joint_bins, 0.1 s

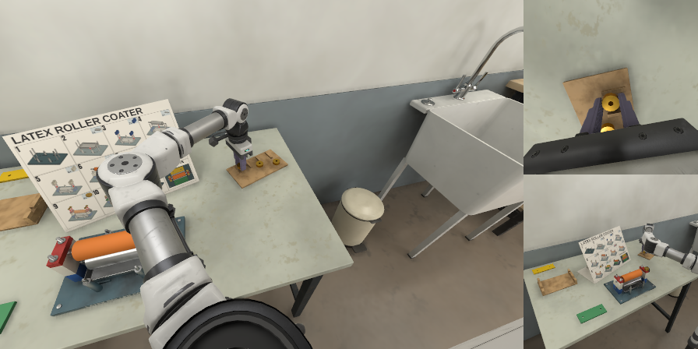R joints -29 95 97 77 84 84 22, 841 -100 38, 1 0 -100, 94 34 1, 28. Torso joints 606. Base. Head -15 45. Camera 249 -22 579, 68 -19 -71, -26 -96 0

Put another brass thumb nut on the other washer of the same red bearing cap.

122 129 126 136 129 129 101 37 129 128 128 128 128 128
